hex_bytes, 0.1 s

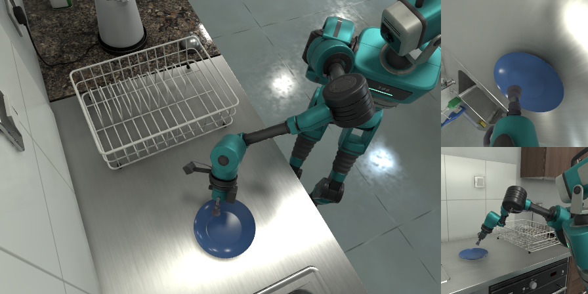R 51 842 299, -9 87 -48, 19 49 85, 40. Camera 906, 6 86 51, 100 -7 0

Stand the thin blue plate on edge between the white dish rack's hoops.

7FB7FF85272C7DC812FFF
